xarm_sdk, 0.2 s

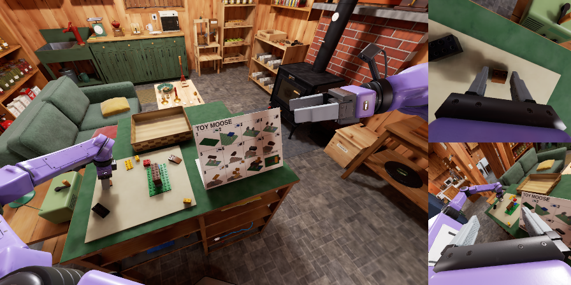R 490 -105 1314, -1 94 -33, 95 -10 -30, 94. L 410 585 885, -24 25 -94, 72 70 0, 49. Base. Camera 130 18 1523, 70 15 -70, 21 -98 0
right.set_servo_cartesian([490.2, -104.5, 1313.5, -137.9, -63.5, 45.2])
right.set_gripper_position(850)
left.set_servo_cartesian([409.7, 585.2, 885.1, 179.9, -20.0, 134.2])
left.set_gripper_position(440)
base.move(0.0, 0.0, 0.0)

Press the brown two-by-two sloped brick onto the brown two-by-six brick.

right.set_servo_cartesian([489.9, -104.6, 1313.7, -138.0, -63.5, 45.3])
left.set_servo_cartesian([410.0, 584.3, 878.0, 179.7, -19.8, 134.2])
